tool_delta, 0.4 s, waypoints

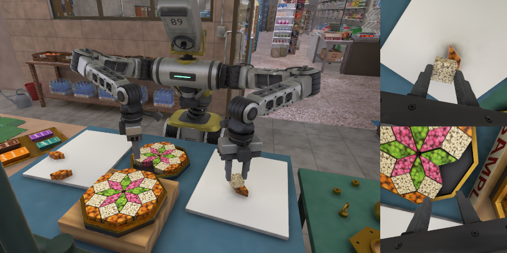R -184 435 682, 0 100 0, 25 0 -97, 43. L 137 433 549, 1 100 0, 99 -1 15, 38. Base. Camera 518, 0 44 90, 100 0 0

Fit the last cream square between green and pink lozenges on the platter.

R370439496501500501500 L568385488501500495497 B500500500
